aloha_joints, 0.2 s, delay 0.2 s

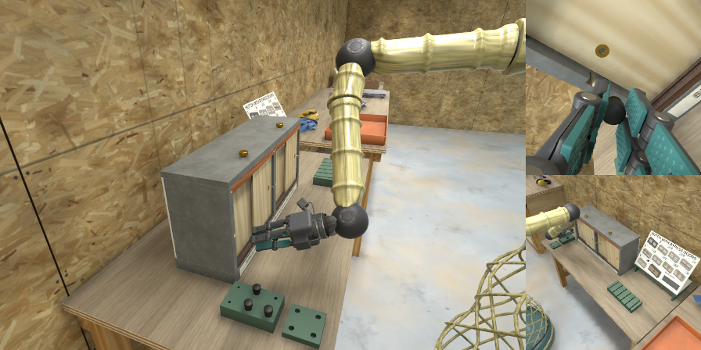R joints 89 13 45 101 5 79 25, 816 25 158, 94 -2 -34, -32 -31 -90, 18. Torso joints 798. Base. Camera 703 652 632, 15 -90 -42, -99 -16 -1
[1.558, 0.228, 0.789, 1.765, 0.092, 1.387, 0.431, 0.16, 0.798, 0.000, 0.000, 0.000]

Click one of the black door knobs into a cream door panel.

[1.465, 0.214, 0.822, 1.678, -0.042, 1.599, 0.619, 0.00, 0.798, 0.000, 0.000, 0.000]
